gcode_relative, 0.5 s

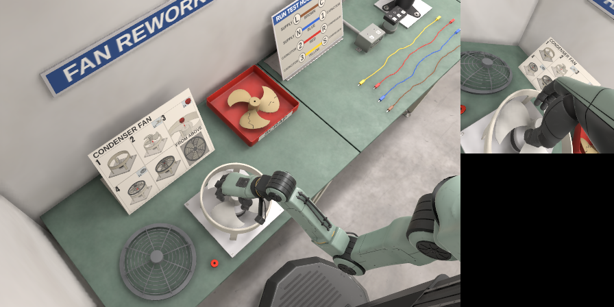R 514 181 170, 1 0 -100, 92 39 0, 58, tips 20 17 149, 27 95 150, 5 95 150, -16 95 146. Base. Camera 204 535 1406, 33 -33 -89, -64 -77 5

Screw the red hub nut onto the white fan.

G91 G1 X-59.7 Y97.7 Z-0.9 A-0.2 B-0.1 C8.7 S58.4
